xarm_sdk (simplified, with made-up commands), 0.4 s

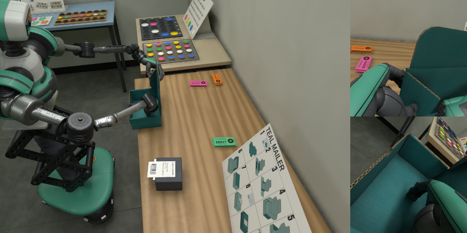R 555 -48 817, 1 1 -100, 4 100 1, 69, tips 15 5 125, 23 89 125, 6 89 126, -10 40 66, -21 39 60. L 616 86 958, 1 -76 -65, -100 -1 0, 25, tips 12 -25 123, 24 -65 125, 6 -66 125, -10 -42 58, -22 -40 53. Base. Camera 573 -974 1706, 10 71 -70, 99 -16 -3
right.set_servo_cartesian([555.3, -47.8, 817.3, 179.6, 0.6, 177.9])
right.set_gripper_position(613)
right.move_thumb(14.8, 4.9, 124.6)
right.move_index(23.2, 89.0, 125.3)
right.move_middle(6.1, 89.3, 125.5)
right.move_ring(-9.5, 39.8, 65.8)
right.move_little(-21.3, 38.7, 59.7)
left.set_servo_cartesian([616.1, 86.2, 957.7, -179.8, -49.2, -89.8])
left.set_gripper_position(218)
left.move_thumb(12.4, -25.5, 123.4)
left.move_index(24.4, -64.6, 125.1)
left.move_middle(6.1, -65.5, 124.5)
left.move_ring(-9.6, -41.5, 58.2)
left.move_little(-21.8, -40.5, 53.1)
base.move(0.0, 0.0, 0.0)

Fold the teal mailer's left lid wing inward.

right.set_servo_cartesian([553.0, -48.3, 805.1, 181.1, -0.1, 178.3])
right.set_gripper_position(671)
right.move_thumb(14.7, 3.7, 124.8)
right.move_index(23.2, 88.4, 125.4)
right.move_middle(6.3, 99.6, 127.1)
right.move_little(-21.1, 38.6, 59.7)
left.set_servo_cartesian([614.8, 97.8, 957.1, -180.0, -49.3, -89.6])
left.set_gripper_position(655)
left.move_thumb(17.5, 5.1, 122.2)
left.move_index(23.4, -84.6, 125.1)
left.move_middle(6.1, -84.5, 125.4)
left.move_ring(-9.5, -40.1, 64.2)
left.move_little(-20.9, -38.0, 57.1)
base.move(0.1, 0.1, 0.0)
